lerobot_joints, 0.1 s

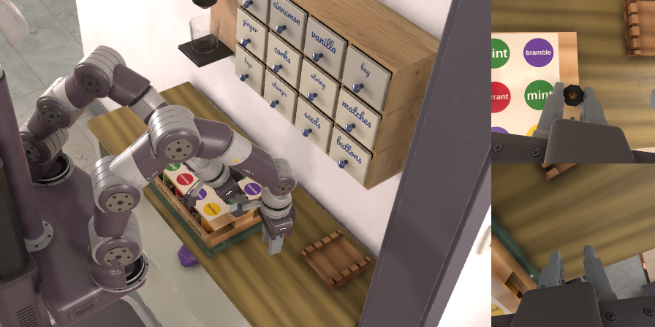R joints 22 6 28 99 0 46 -6, 392 -320 112, 0 0 -100, -28 -96 -1, 28. L joints -56 32 -2 104 134 -30 -98, 405 -178 130, 51 -11 -85, -21 -98 0, 24. Torso joints 546. Base. Camera -298 -1073 1357, 45 56 -70, 81 -59 4
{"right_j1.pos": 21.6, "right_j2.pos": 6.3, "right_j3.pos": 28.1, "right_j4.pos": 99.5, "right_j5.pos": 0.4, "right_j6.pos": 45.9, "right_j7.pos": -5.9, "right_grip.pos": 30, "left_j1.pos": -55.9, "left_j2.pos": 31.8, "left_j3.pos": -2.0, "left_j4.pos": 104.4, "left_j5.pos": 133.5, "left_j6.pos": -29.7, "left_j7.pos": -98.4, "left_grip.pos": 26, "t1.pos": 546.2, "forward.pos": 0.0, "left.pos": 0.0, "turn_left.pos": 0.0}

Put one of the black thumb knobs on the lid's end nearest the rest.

{"right_j1.pos": 21.6, "right_j2.pos": 6.3, "right_j3.pos": 28.1, "right_j4.pos": 99.5, "right_j5.pos": 0.4, "right_j6.pos": 45.9, "right_j7.pos": -5.9, "right_grip.pos": 30, "left_j1.pos": -55.9, "left_j2.pos": 32.5, "left_j3.pos": -0.7, "left_j4.pos": 104.7, "left_j5.pos": 129.7, "left_j6.pos": -27.9, "left_j7.pos": -94.6, "left_grip.pos": 0, "t1.pos": 546.2, "forward.pos": 0.0, "left.pos": -0.1, "turn_left.pos": 0.0}
